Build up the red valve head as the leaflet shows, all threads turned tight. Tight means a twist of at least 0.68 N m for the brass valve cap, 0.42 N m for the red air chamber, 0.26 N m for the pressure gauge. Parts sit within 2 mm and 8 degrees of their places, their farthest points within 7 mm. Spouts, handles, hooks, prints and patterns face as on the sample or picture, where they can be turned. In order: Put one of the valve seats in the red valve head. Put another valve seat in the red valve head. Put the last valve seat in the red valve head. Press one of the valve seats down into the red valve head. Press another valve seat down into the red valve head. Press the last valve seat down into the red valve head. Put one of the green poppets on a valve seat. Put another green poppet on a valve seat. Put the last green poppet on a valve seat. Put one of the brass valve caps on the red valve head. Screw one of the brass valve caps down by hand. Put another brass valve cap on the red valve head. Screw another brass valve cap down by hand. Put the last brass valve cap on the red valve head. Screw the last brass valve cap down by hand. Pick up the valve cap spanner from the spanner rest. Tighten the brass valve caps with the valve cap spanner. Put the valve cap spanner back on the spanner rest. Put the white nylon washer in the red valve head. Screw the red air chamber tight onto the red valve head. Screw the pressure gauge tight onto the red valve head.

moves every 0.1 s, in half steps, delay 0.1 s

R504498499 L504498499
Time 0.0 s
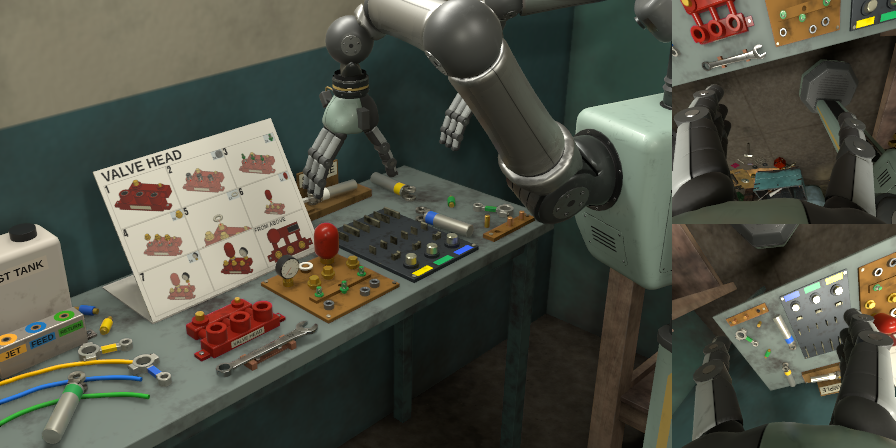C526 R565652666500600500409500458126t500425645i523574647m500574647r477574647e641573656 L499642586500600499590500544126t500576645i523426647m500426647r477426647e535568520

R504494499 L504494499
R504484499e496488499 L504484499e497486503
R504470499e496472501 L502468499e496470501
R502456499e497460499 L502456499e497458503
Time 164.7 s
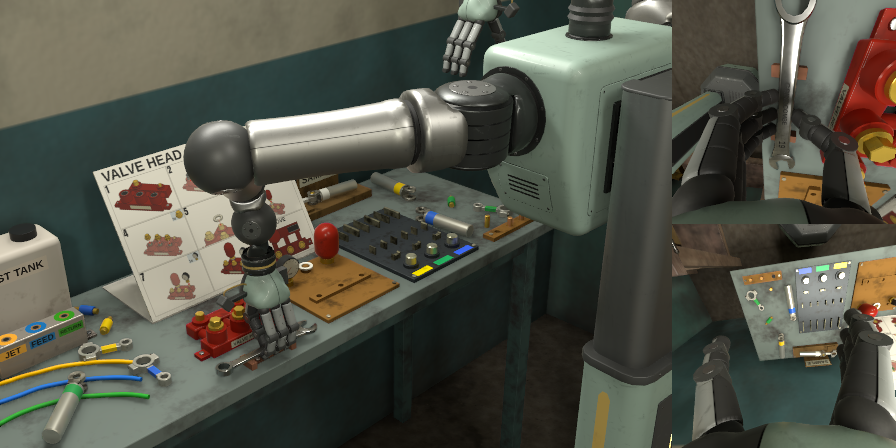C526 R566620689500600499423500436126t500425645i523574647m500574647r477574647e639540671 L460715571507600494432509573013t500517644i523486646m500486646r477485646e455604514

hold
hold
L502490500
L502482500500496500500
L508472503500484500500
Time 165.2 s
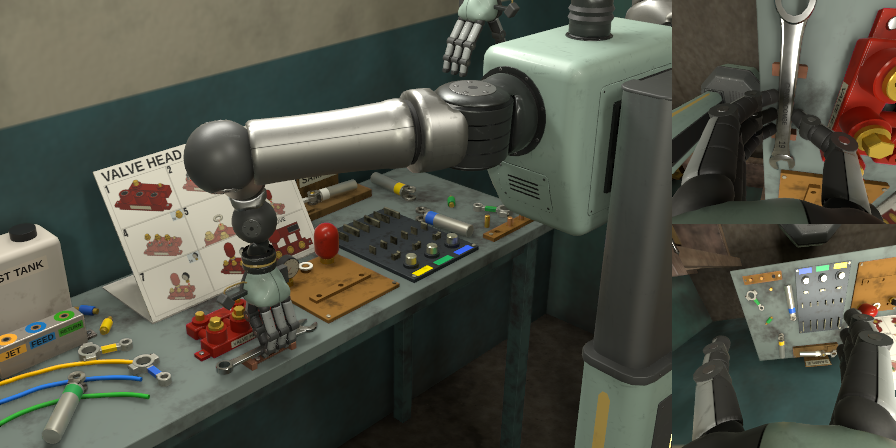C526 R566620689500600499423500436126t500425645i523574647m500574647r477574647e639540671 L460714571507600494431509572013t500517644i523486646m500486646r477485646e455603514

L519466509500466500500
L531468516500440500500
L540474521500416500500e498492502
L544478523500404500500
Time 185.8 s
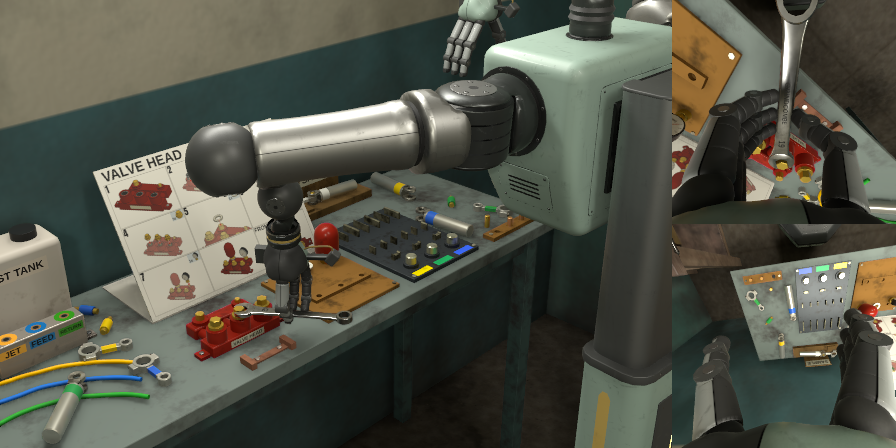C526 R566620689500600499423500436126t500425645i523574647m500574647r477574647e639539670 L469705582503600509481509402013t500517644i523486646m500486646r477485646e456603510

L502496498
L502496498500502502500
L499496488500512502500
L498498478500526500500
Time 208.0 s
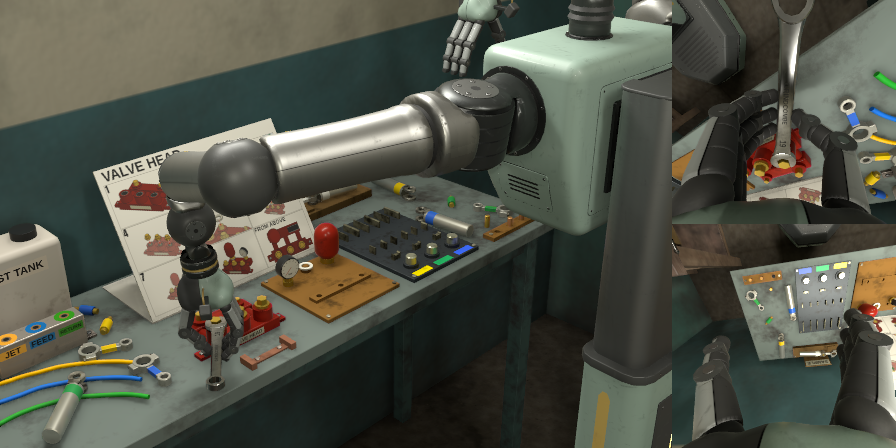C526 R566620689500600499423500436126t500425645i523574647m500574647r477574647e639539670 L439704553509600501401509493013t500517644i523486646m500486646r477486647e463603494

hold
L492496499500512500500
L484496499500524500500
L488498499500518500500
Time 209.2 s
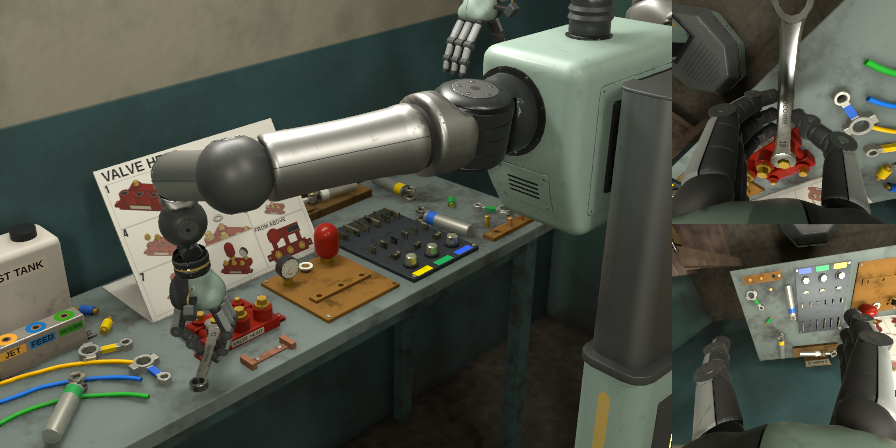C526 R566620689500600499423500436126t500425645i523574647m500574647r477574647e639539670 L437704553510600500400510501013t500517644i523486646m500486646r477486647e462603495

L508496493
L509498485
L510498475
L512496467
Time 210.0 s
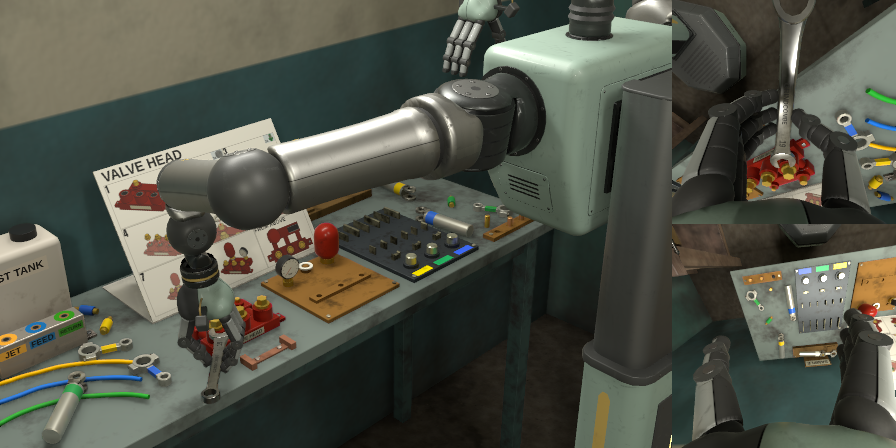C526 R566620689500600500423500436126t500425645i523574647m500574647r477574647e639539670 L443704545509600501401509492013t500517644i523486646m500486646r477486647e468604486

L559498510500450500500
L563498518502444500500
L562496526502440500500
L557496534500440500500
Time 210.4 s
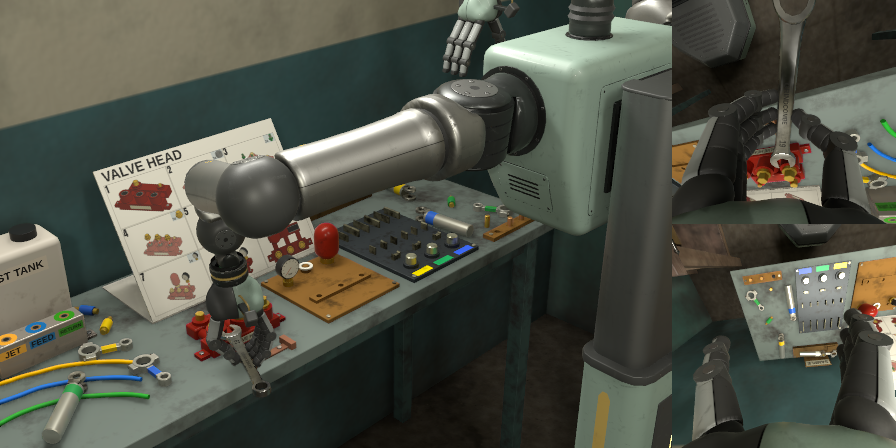C526 R566620689500600499423500436126t500425645i523574647m500574647r477574647e639539670 L455704549508600504412509454013t500517644i523486646m500486646r477486647e470605482

L549498543500440500500
L542498551500442500500
L532496554500446500500
L523496545502458500500
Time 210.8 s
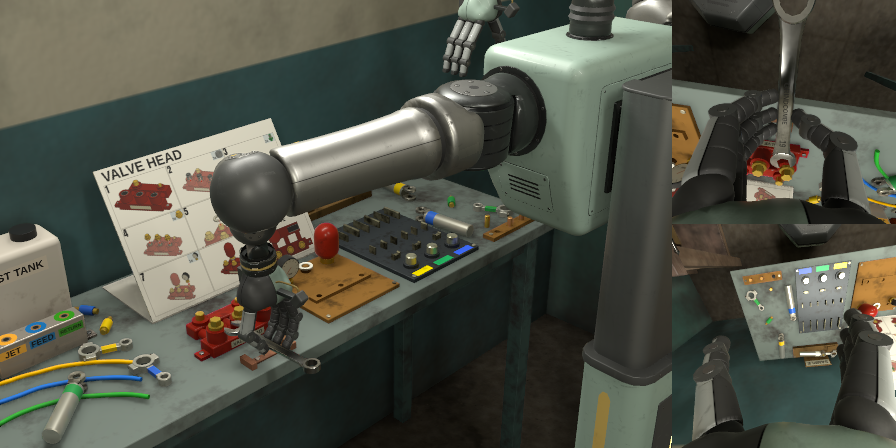C526 R566620689500600499423500436126t500425645i523574647m500574647r477574647e639539670 L464704561506600507442509419013t500517644i523486646m500486646r477486647e466604488

Re496500500 L514496529502472500500e484492527
L507496516500486500500
hold
hold
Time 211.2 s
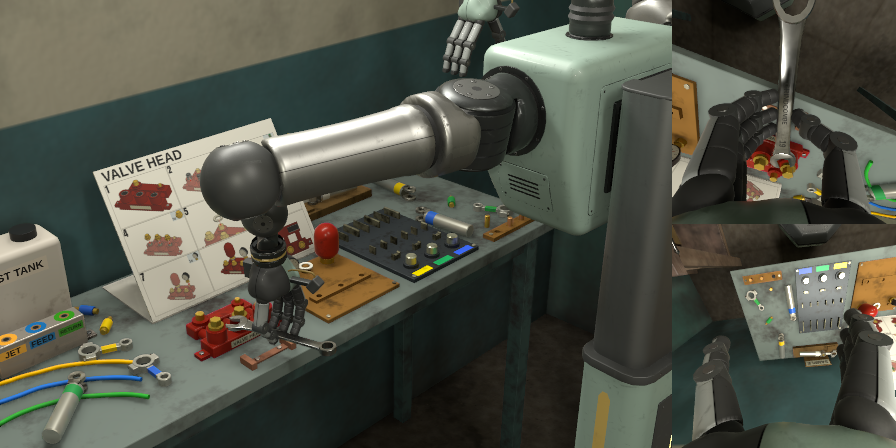C526 R566620689500600500423500436126t500425645i523574647m500574647r477574647e639539670 L465704564505600507450509414013t500517644i523486646m500486646r477486647e464603492

hold
hold
hold
L490498505500498500500
L478498508
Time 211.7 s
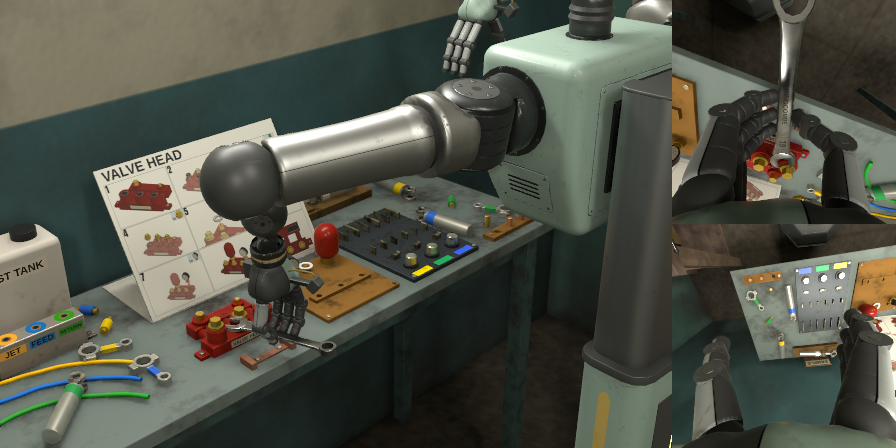C526 R566620689500600499423500436126t500425645i523574647m500574647r477574647e639539670 L464704564505600507450509414013t500517644i523486646m500486646r477486647e464603492

L474496508
L478496508
L482498505
L484498503500498502500
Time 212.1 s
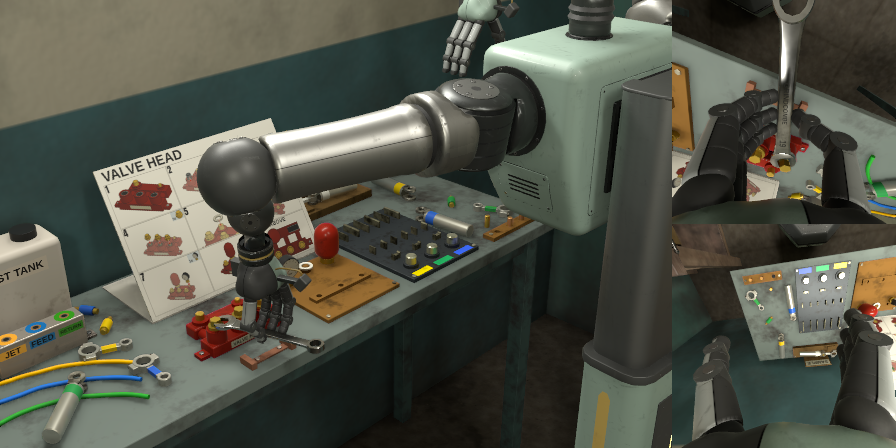C526 R566620689500600499423500436126t500425645i523574647m500574647r477574647e639539670 L459704565505600507451509413013t500517644i523486646m500486646r477486647e463603495

L490496503
hold
hold
hold
L497498492502510500500t500481491i500510496
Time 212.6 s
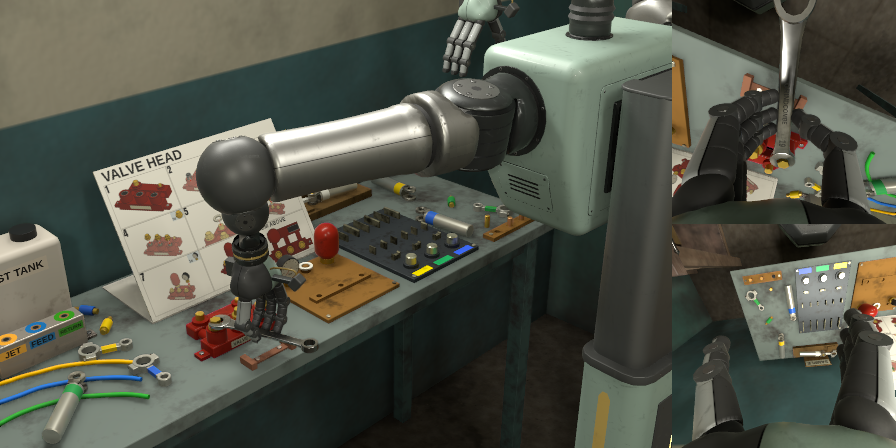C526 R566620689500600499423500436126t500425645i523574647m500574647r477574647e639539670 L458704566505600507451509413013t500517644i523486646m500486646r477486647e462603495

L495498486500518500500
L495496484500520500500
L495496486500518500500
L497496490500512500500
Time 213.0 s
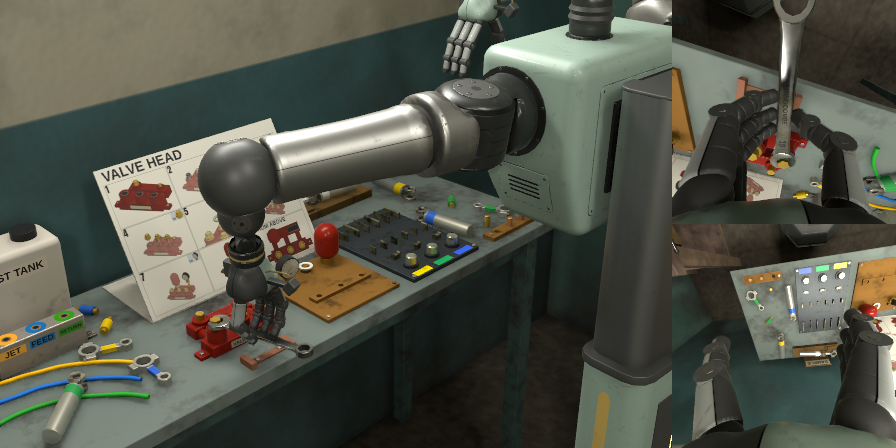C526 R566620689500600499423500436126t500425645i523574647m500574647r477574647e639539670 L456704563506600507440509421013t500517644i523486646m500486646r477486647e464603493

hold
hold
hold
L498498494500508500500
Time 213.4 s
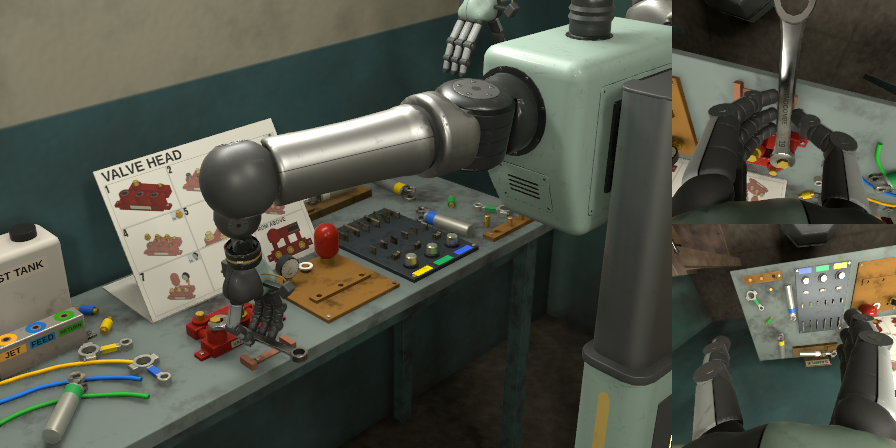C526 R566620689500600499423500436126t500425645i523574647m500574647r477574647e639539670 L456704563506600507438509422013t500517644i523486646m500486646r477486647e464603492

L493498488500516500500
L491496487500520500500
L493496488500520502500
L497496492500512502500
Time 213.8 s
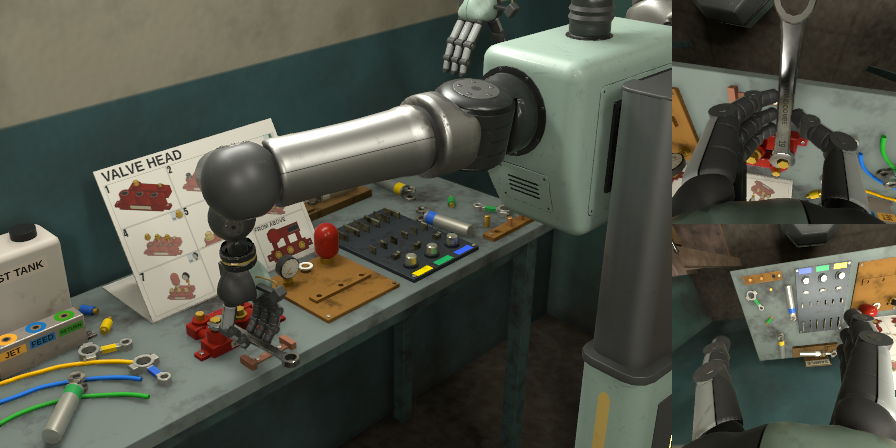C526 R566620689500600499423500436126t500425645i523574647m500574647r477574647e639539670 L453704560507600506427509432013t500517644i523486646m500486646r477486647e464603491

hold
hold
hold
L498498496500508500500
L491498491500518500500
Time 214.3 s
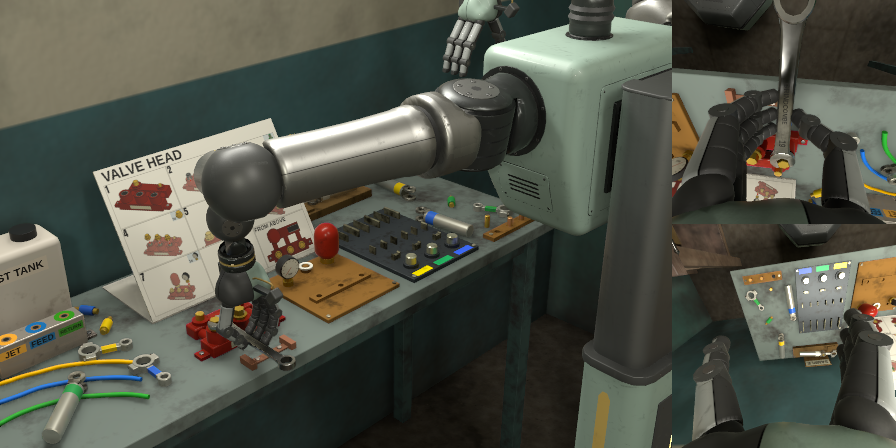C526 R566620689500600499423500436126t500425645i523574647m500574647r477574647e639539670 L453704560507600506426509433013t500517644i523486646m500486646r477486647e465603491

L489496487500520500500
L491496489500518500500
L496496494500512500500
hold
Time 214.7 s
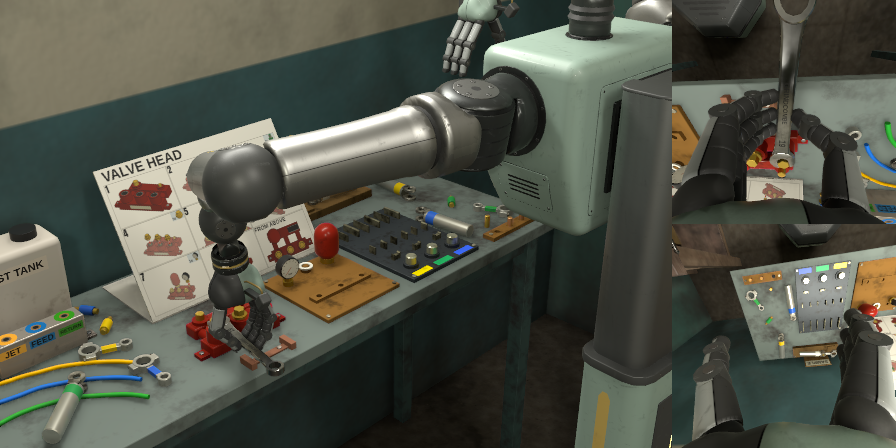C526 R566620689500600499423500436126t500425645i523574647m500574647r477574647e639539670 L451704557508600505418510444013t500517644i523486646m500486646r477486647e465603490

hold
L502498500
L502498498500502500500
L498496494500508500500
L491496493500516500500
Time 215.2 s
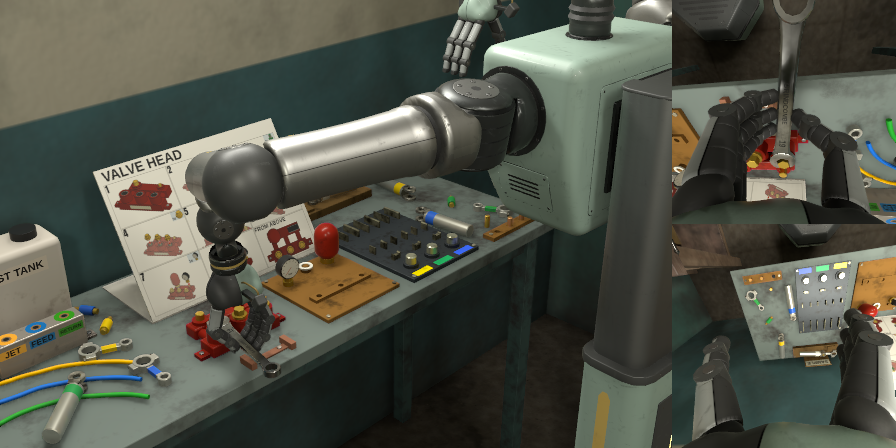C526 R566620689500600499423500436126t500425645i523574647m500574647r477574647e639539670 L450705557508600505417510446013t500517644i523486646m500486646r477486647e465603490

L489496491500520500500
L489496493500518502500
L494496494500510502500
L500496498
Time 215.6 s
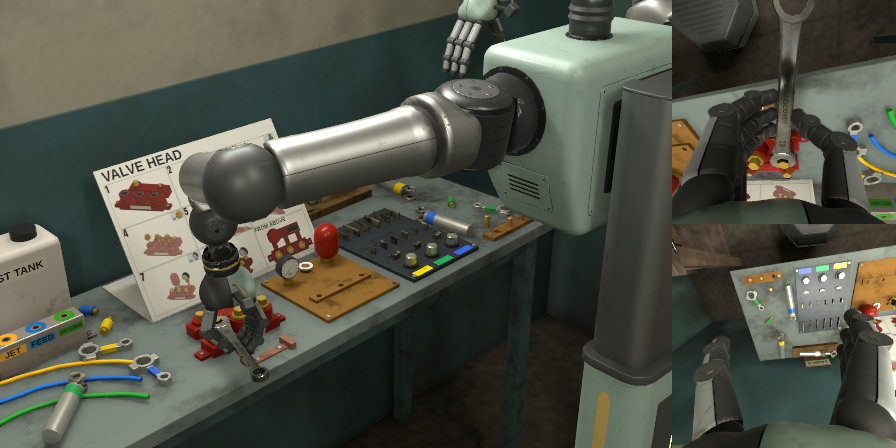C526 R566620689500600499423500436126t500425645i523574647m500574647r477574647e639539670 L448704555508600504410509457013t500517644i523486646m500486646r477486647e465603490

hold
hold
L492498495500514500500
L483498491500528500500
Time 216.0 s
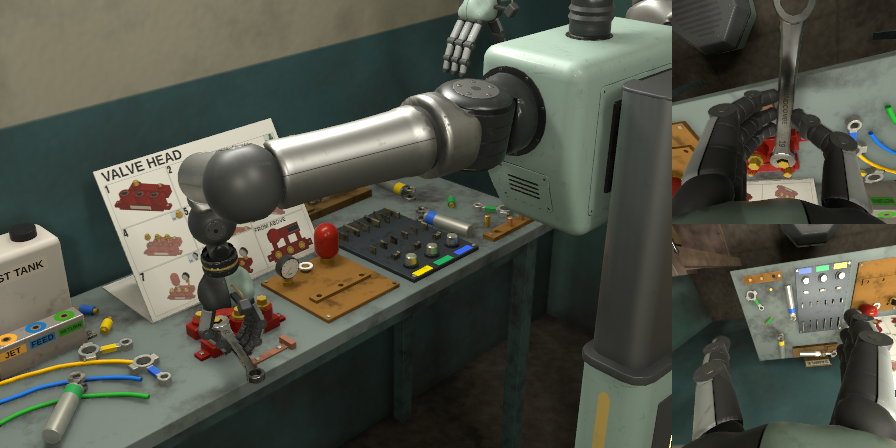C526 R566620689500600499423500436126t500425645i523574647m500574647r477574647e639539670 L446705555509600504407509464013t500517644i523486646m500486646r477486647e465603491

L485496493500522500500
hold
L502496500
hold
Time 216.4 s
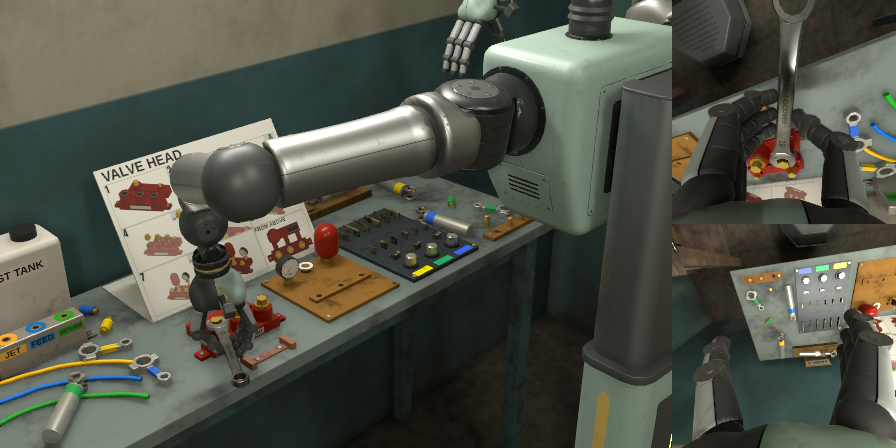C526 R566620689500600499423500436126t500425645i523574647m500574647r477574647e639539670 L445704554509600503405509470013t500517644i523485646m500486646r477486647e465603491

hold
L506496502500496500500
L508496501500492500500
L510498499
L510498495
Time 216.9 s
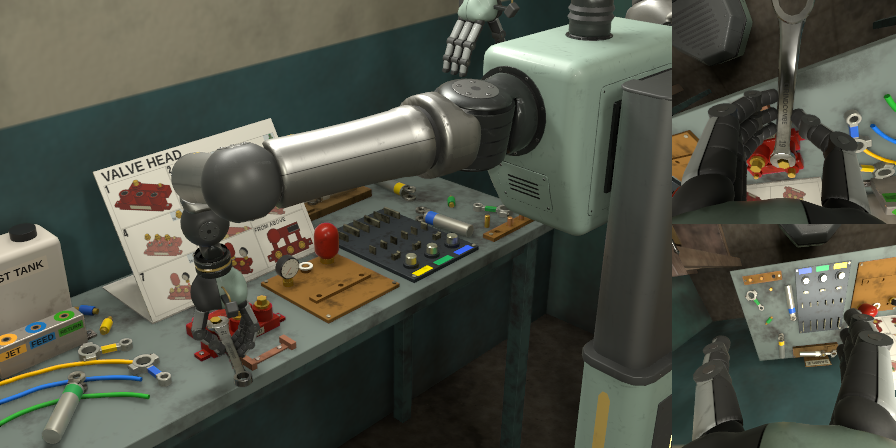C526 R566620689500600499423500436126t500425645i523574647m500574647r477574647e639539670 L446704554509600503406510467013t500517644i523485646m500486646r477486647e465603491

L511496487
L517496481
L520496475
L524496470
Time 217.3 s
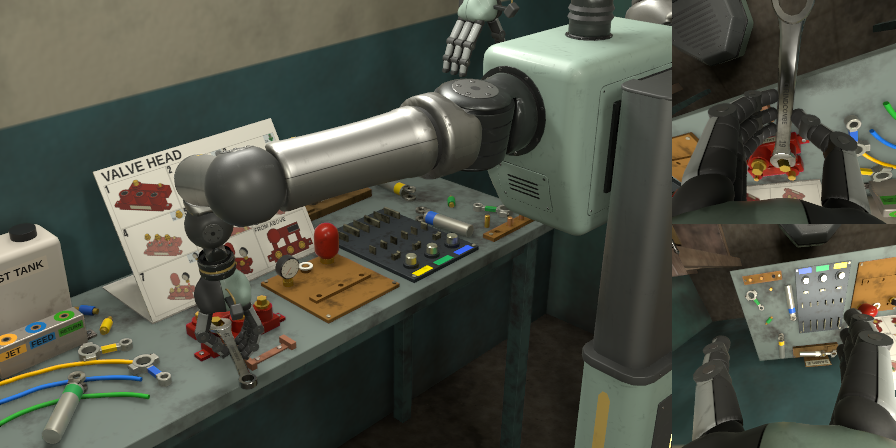C526 R566620689500600499423500436126t500425645i523574647m500574647r477574647e639539670 L448704551509600503406509466013t500517644i523485646m500486646r477486647e467604487

L522496472
L517498481
L506498496
L496498506
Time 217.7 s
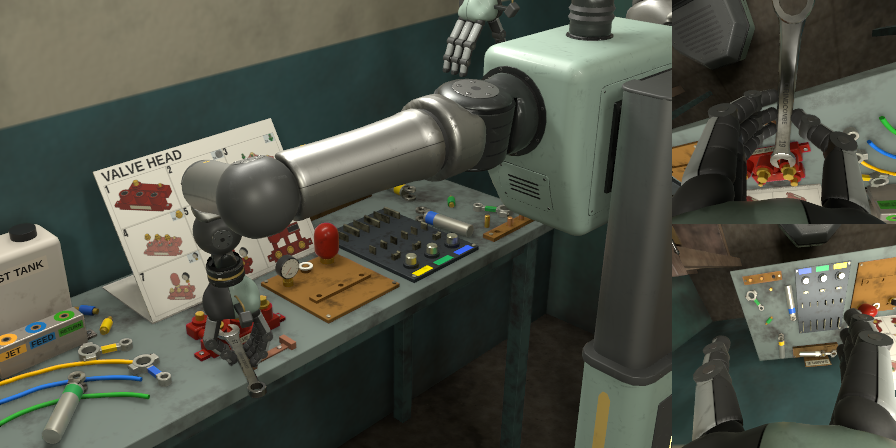C526 R566620689500600500423500436126t500425645i523574647m500574647r477574647e639539670 L451704546509600504406510467013t500517644i523485646m500486646r477486647e470605483

L495496508
hold
hold
hold
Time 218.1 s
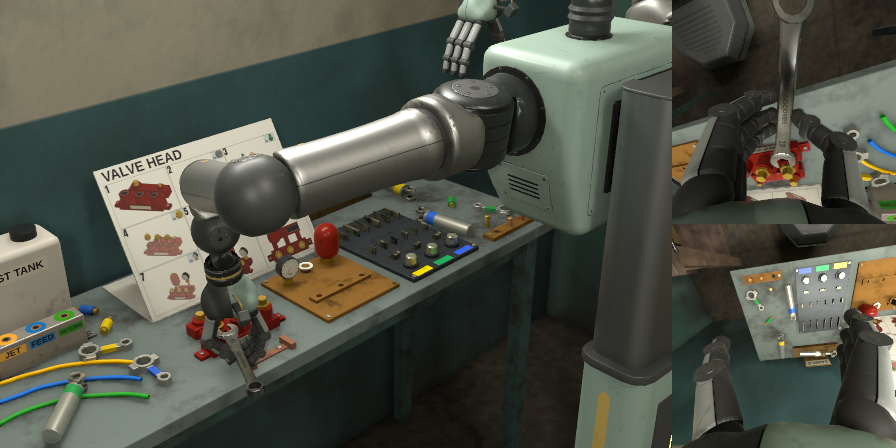C526 R566620689500600499423500436126t500425645i523574647m500574647r477574647e639539670 L450704548509600503406510467013t500517644i523485646m500486646r477486647e469604484

L495496508
L485496519500502500500
L484496525
L487498521
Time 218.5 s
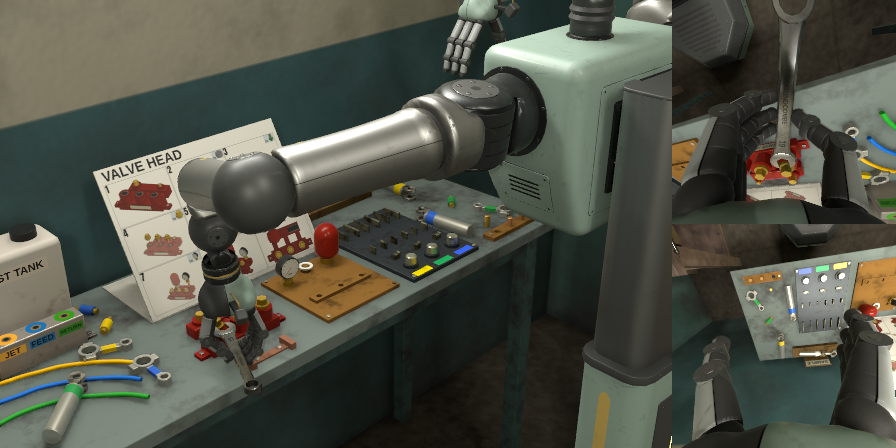C526 R566620689500600500423500436126t500425645i523574647m500574647r477574647e639539670 L448704550509600503406510467013t500517644i523485646m500486646r477486647e467604488

L489496519
L491496515500500502500
L497496508
hold
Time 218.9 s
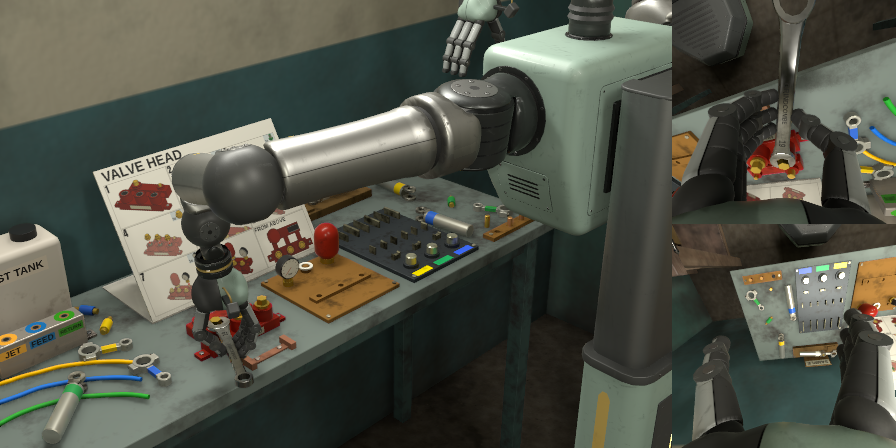C526 R566620689500600500423500436126t500425645i523574647m500574647r477574647e639539670 L445704554509600503406509467013t500517644i523485646m500486646r477486647e465603491

L502496502
hold
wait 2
L496496496500508500500
L490496495500518500500
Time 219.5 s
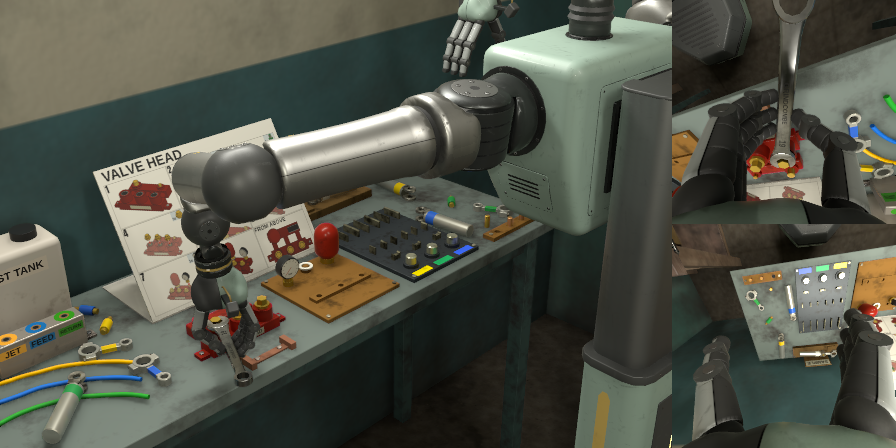C526 R566620689500600499423500436126t500425645i523574647m500574647r477574647e639539670 L445704554509600503405509470013t500517644i523485646m500486646r477486647e465603491

L486496495500522500500
L486498495500520500500
hold
hold
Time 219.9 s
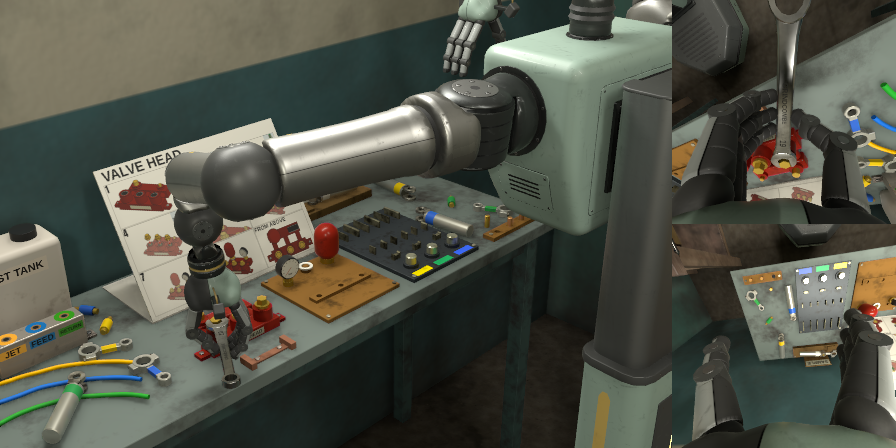C526 R566620689500600499423500436126t500425645i523574647m500574647r477574647e639539670 L442704553510600502402510482013t500516644i523485646m500485647r477486647e464603492

L500496498
hold
L498496498500502502500
Re494500500 L492496497500510502500e495492510
L486496497500518500500
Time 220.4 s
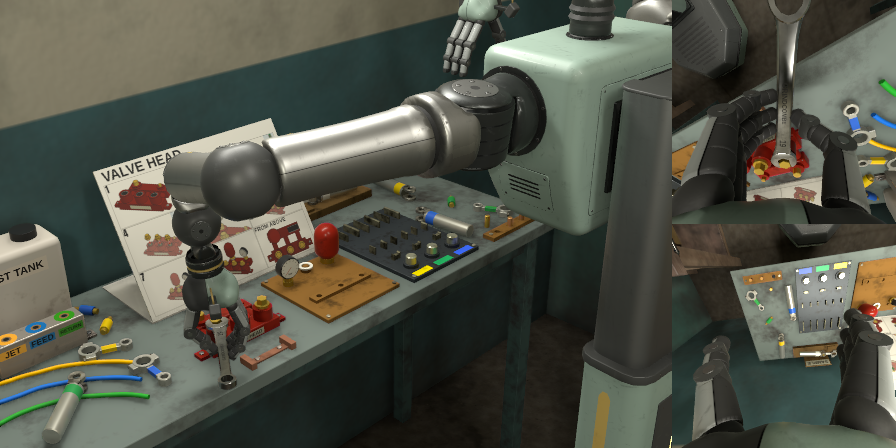C526 R566620689500600499423500436126t500425645i523574647m500574647r477574647e639539670 L442704553509600502402509485013t500516644i523484646m500485647r477486647e464603493

L488496497500514500500
hold
hold
L492496499500506502500
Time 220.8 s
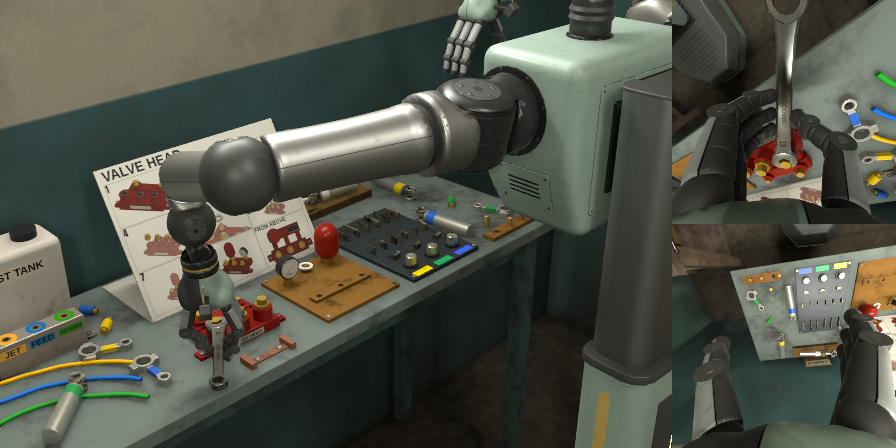C526 R566620689500600499423500436126t500425645i523574647m500574647r477574647e639539670 L440704553510600501401510491013t500516644i523484646m500485647r477486647e463602494

L488498499500512502500
L490498499500510502500
hold
Lt500483492i500514495m500513495
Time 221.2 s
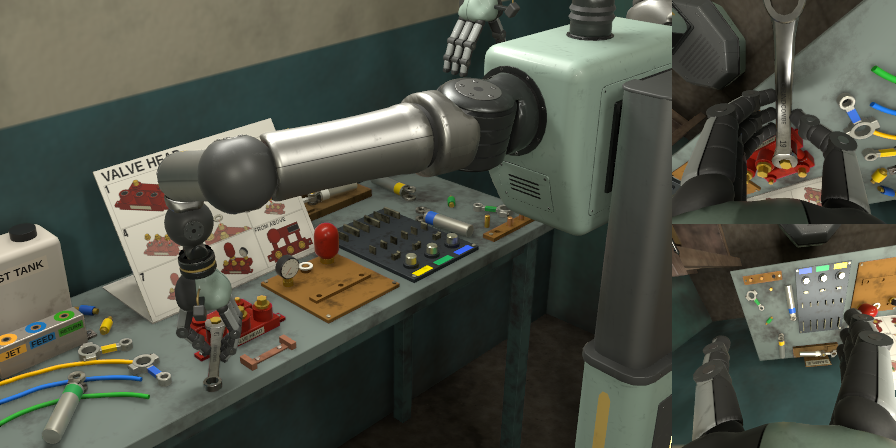C526 R566620689500600499423500436126t500425645i523574647m500574647r477574647e639539670 L439704553509600500400509497013t500516644i523483647m500485647r477486647e463602494

hold
L496496498500502500500
L492496499500506500500
L490496499500508502500
L492496499500506502500
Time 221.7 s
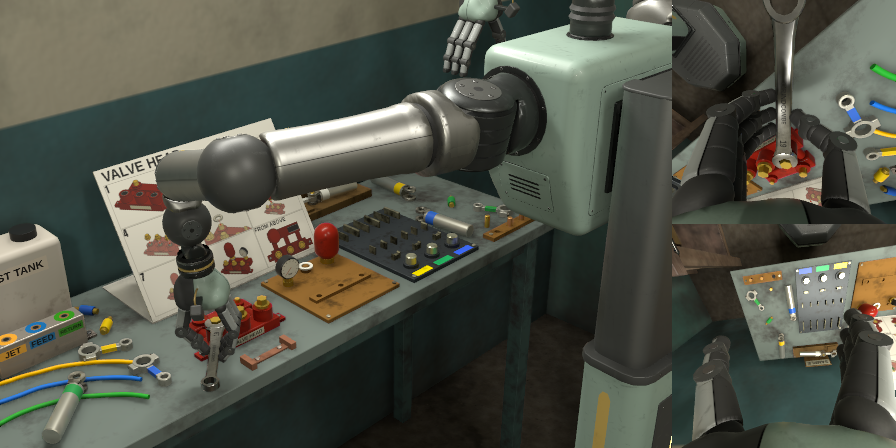C526 R566620689500600499423500436126t500425645i523574647m500574647r477574647e639539670 L438704553510600500400510500013t500516644i523483647m500485647r477486647e462602495

hold
hold
L492498499502504502500
L490498499502508502500
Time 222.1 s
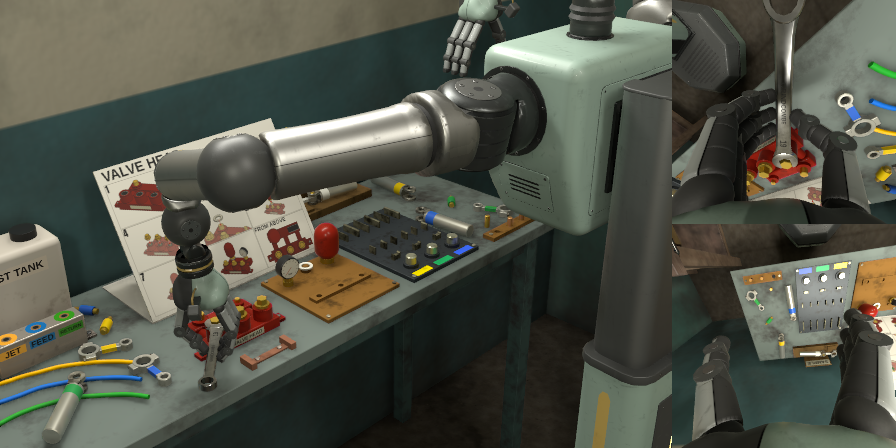C526 R566620689500600499423500436126t500425645i523574647m500574647r477574647e639539670 L438704552510600500401510503013t500516644i523483647m500485647r477486647e462602495

L492496501500506502500
L494496500
hold
hold
L504496500500488502500
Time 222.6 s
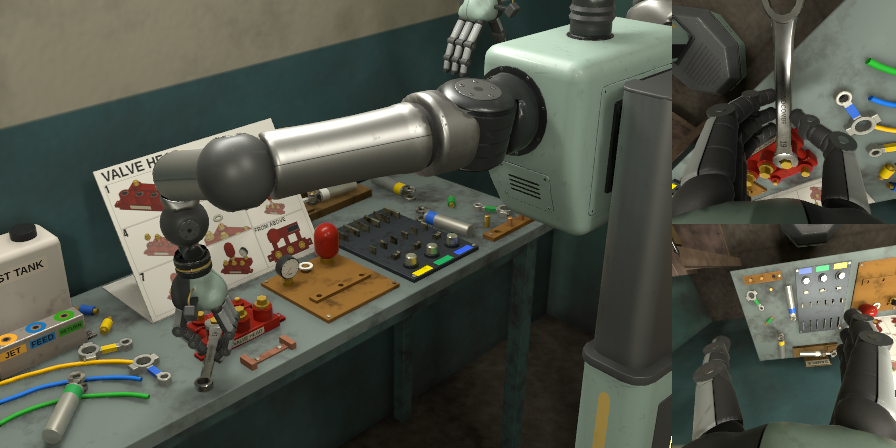C526 R566620689500600499423500436126t500425645i523574647m500574647r477574647e639539670 L437704552510600500401510505013t500516644i523483647m500485647r477486647e462602496

L514496499500478502500
L514496497500484500500
L510496493
L509496485i500511496
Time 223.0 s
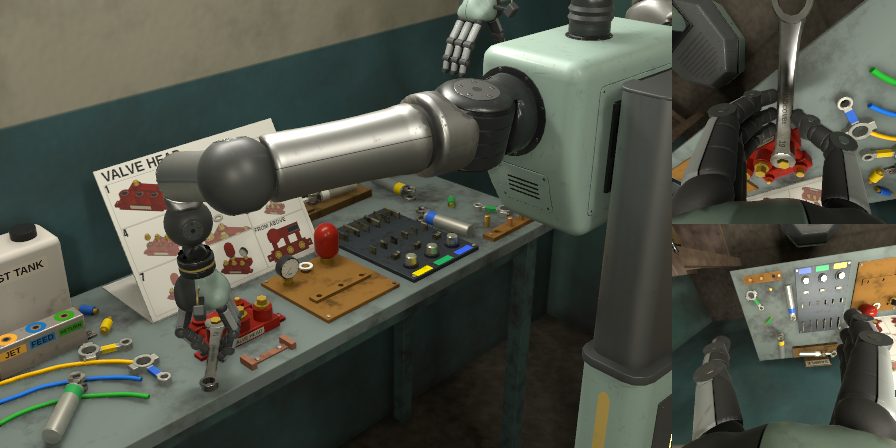C526 R566620689500600499423500436126t500425645i523574647m500574647r477574647e639539670 L439704552510600501401510494013t500516644i523485646m500485647r477486647e463602494

L513496479
L514498471
L516496467
L515482483500506500500
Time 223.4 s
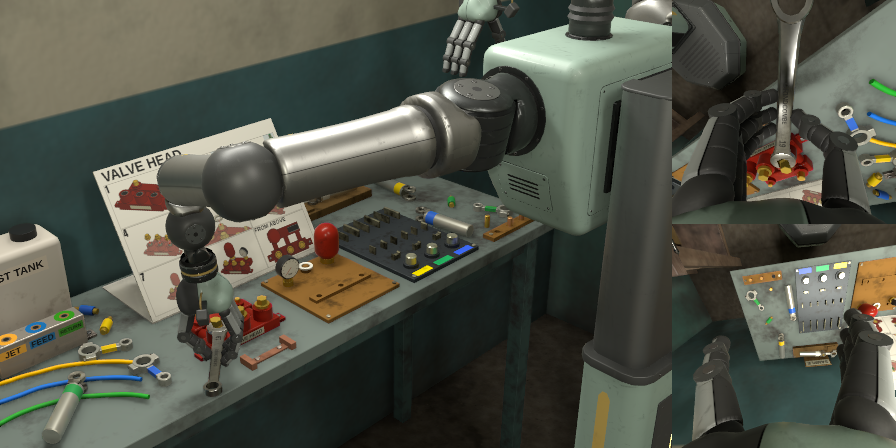C526 R566620689500600499423500436126t500425645i523574647m500574647r477574647e639539670 L441704546510600501401510494013t500516644i523485646m500485647r477486647e466603488

L517472507500516500500
L529488538500536500500
L542512563500558500500
L551524575500570500500
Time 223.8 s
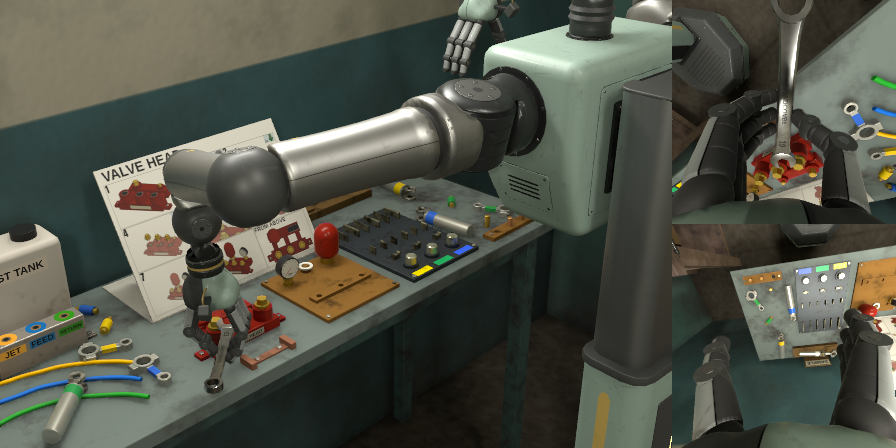C526 R566620688500600500423500436126t500425645i523574647m500574647r477574647e639539670 L446702551509600499401509514013t500516644i523485646m500485647r477486647e464603493

L553528574500572500500e463490579
L553530570502572500500e466488583
L546528563502566500500e471498580
L533528542500544500500e482506563
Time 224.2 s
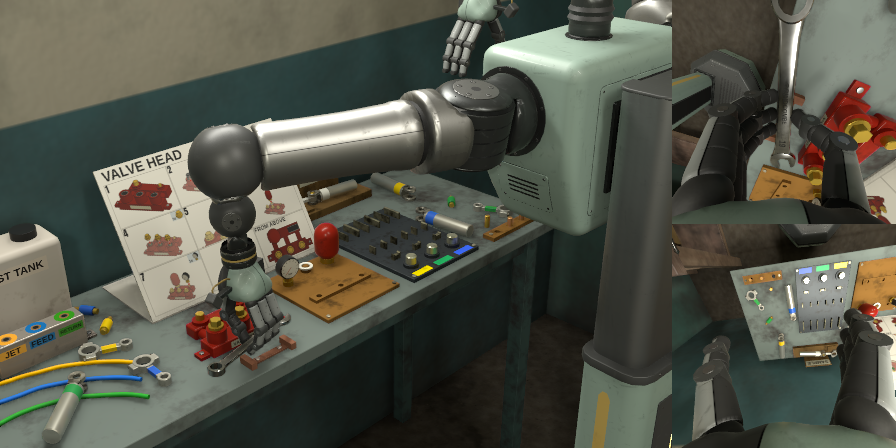C526 R566620689500600499423500436126t500425645i523574647m500574647r477574647e639539670 L456709567508600495422509562013t500516644i523485646m500485647r477486647e457601510

L520526523500522500500e487508541
L509520507e495508520
L502516500t500487495i500509497m500509497r500509497e499510508
L502510498502500500500t500495498i500503499m500503499r500503499e498510504
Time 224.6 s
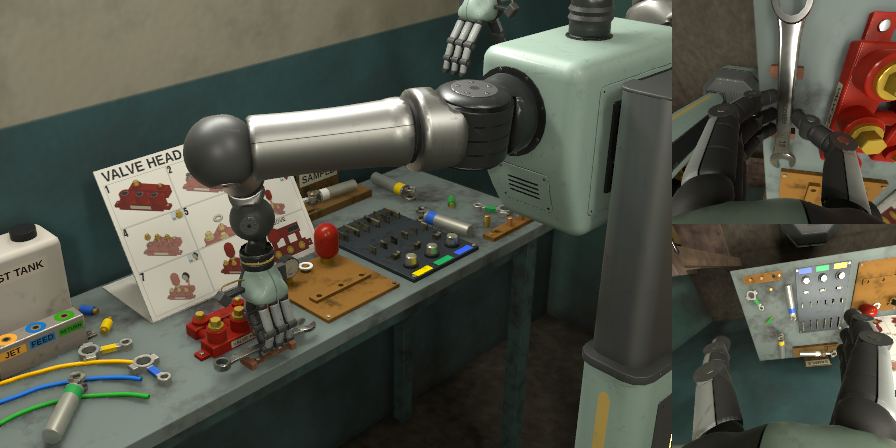C526 R566620689500600499423500436126t500425645i523574647m500574647r477574647e639539670 L459715571507600493433509574013t500516644i523485646m500485647r477486647e455603515

L502502500t500501500i500499500m500499500r500499500
hold
Li500499500m500499500r500499500
Lt500501500i500499500m500499500r500499500
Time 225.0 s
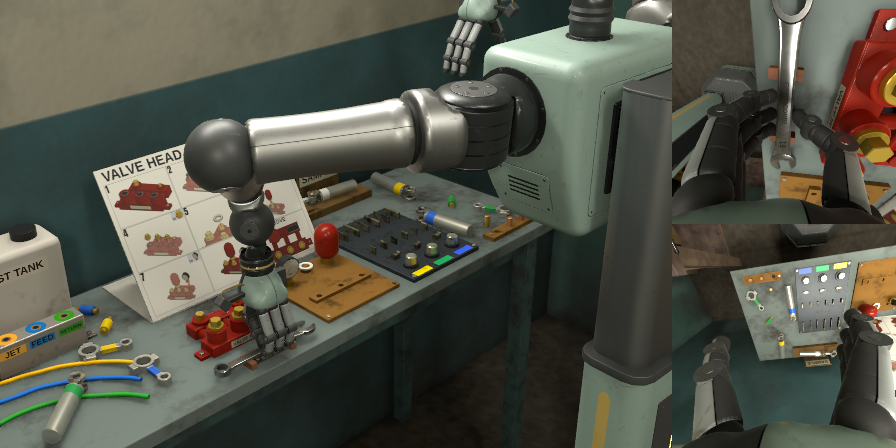C526 R566620689500600499423500436126t500425645i523574647m500574647r477574647e639539670 L459716571507600494433509574017t500518644i523483647m500484647r477484647e455604515

Lt500503500i500497500m500497500r500497500
Lt500506500i500495500m500494500r500493500
Lr500495500
Lt500503501
